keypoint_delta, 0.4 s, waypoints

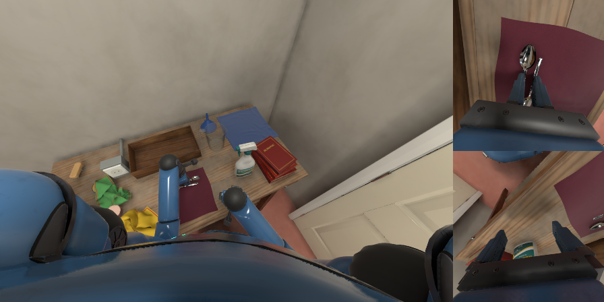R 34 702 212, 3 95 31, -99 0 12, 94. L -209 757 313, 10 99 6, 38 1 -92, 20. Base. Camera 790, 0 83 56, 100 0 0

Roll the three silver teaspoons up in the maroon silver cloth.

L514460488467504512482495516 B500500500
